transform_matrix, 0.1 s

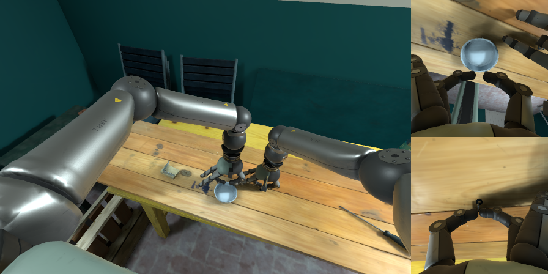R 609 -69 10, 0 0 -100, 1 100 0, 1, tips 0 -11 129, 23 99 133, 0 7 130, -23 97 134. L 529 72 84, -12 -2 -99, 24 -97 -1, 12, tips 0 16 129, 23 -101 131, 0 -14 131, -23 -103 129. Camera 134 27 737, 67 23 -71, 32 -95 0
right matrix: -1.000 0.007 -0.001 0.609 0.007 1.000 0.001 -0.069 0.001 0.001 -1.000 0.010; gripper: 0.001; thumb: 0.000 -0.011 0.129; index: 0.023 0.099 0.133; middle: 0.000 0.007 0.130; ring: -0.023 0.097 0.134
left matrix: 0.962 0.244 -0.121 0.529 0.244 -0.970 -0.017 0.072 -0.121 -0.013 -0.993 0.084; gripper: 0.012; thumb: 0.000 0.016 0.129; index: 0.023 -0.101 0.131; middle: 0.000 -0.014 0.131; ring: -0.023 -0.103 0.129

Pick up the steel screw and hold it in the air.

right matrix: -1.000 0.007 -0.002 0.609 0.007 1.000 0.000 -0.069 0.002 0.000 -1.000 0.023; gripper: 0.000; thumb: 0.000 -0.011 0.128; middle: 0.000 0.006 0.129; ring: -0.023 0.096 0.135
left matrix: 0.962 0.244 -0.121 0.528 0.244 -0.970 -0.017 0.072 -0.121 -0.013 -0.993 0.084; thumb: 0.000 0.015 0.129; index: 0.023 -0.102 0.130; ring: -0.023 -0.102 0.130
